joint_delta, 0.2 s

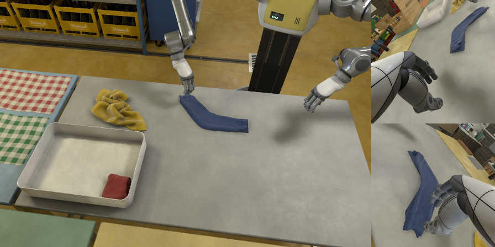R joints 92 79 -115 110 112 -19 -23, 614 -342 90, 1 0 -100, 62 79 0, 43, tips 14 21 134, 25 81 135, 6 80 136, -12 81 131. L joints 65 81 -72 131 65 -46 36, 572 236 173, 0 0 -100, -77 63 0, 44, tips 14 -21 134, 25 -81 135, 7 -81 135, -11 -82 131. Torso joints 717. Base. Camera 1540 46 1065, -57 -24 -79, -40 92 1

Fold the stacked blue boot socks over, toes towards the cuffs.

R486502525494523481465501t500499500i500500500m500500500 L502514501497529513466501t499501499i500500500m500500500 B500500500
